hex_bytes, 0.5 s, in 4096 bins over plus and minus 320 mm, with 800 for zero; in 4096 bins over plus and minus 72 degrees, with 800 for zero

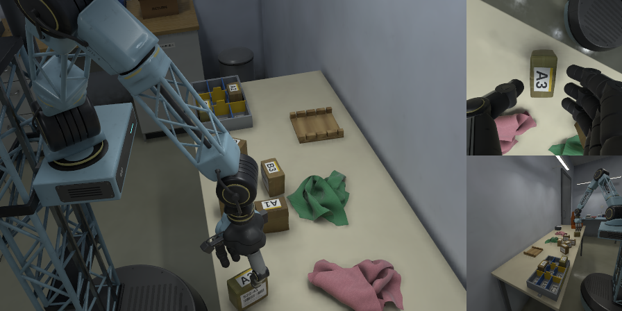R -52 896 720, -2 100 2, -52 -3 85, 65, tips 0 -45 176, 30 42 178, 0 43 178, -30 42 178. Camera 1019, -5 61 79, 100 9 0

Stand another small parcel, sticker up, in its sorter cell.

7FF7FB86D7FF7F27F292E800800800800800800800800800800800800
